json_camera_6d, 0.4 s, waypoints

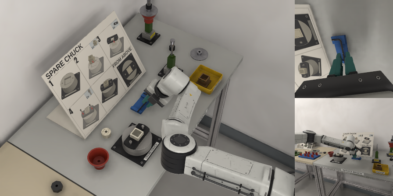R 2 15 1651, -42 34 84, 73 68 9, 13. Base. Camera 1320, 0 -64 -77
{"arm": {"position": [0.002, 0.015, 1.651], "rotation": [0.539, -0.650, 0.536, 0.730, 0.678, 0.087], "gripper": 0.013}, "base": [0.000, 0.000, 0.000]}

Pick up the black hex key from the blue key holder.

{"arm": {"position": [-0.010, 0.022, 1.671], "rotation": [0.549, -0.641, 0.536, 0.720, 0.688, 0.086], "gripper": 0.013}, "base": [0.000, 0.000, 0.000]}
